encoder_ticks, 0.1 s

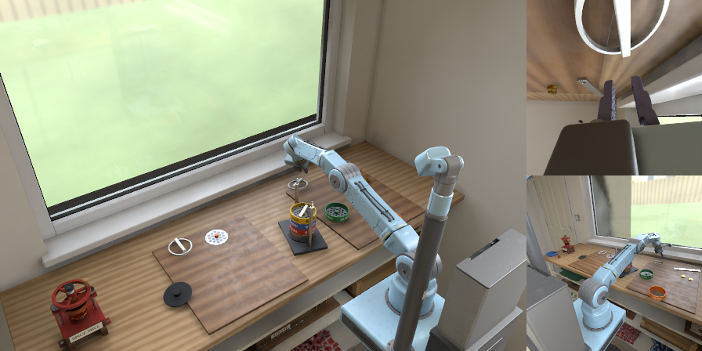R joints 4 68 1 33 -53 84 -136, 799 -131 78, 13 -44 -89, 91 42 -7, 22. Torso joints 464. Base. Camera -531 1025 1241, 68 -47 -56, -57 -82 -1
2094,2819,2063,2428,1448,3006,498,22,464,0,0,2048

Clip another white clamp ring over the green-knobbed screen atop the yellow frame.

2090,2819,2059,2431,1445,3007,502,22,463,0,0,2048
